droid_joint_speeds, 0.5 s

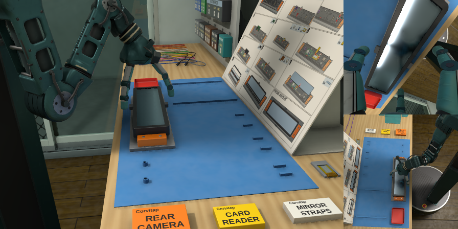R joints -79 1 139 -32 -109 -150, 191 264 79, 1 -1 -100, -87 -48 0, 148, tips 0 -85 152, 74 43 152, -74 43 152. Torso joints 639. Base. Camera 594 -423 370, -37 83 -41, 92 40 -2

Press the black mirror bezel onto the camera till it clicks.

[0.00, 0.00, 0.00, 0.00, 0.00, 0.00, 0.00, 0.000, 0.000, 0.000, 0.000, 0.000, 0.000, 0.000, 0.000, 0.000, 0.011, 0.000, 0.000, 0.000]
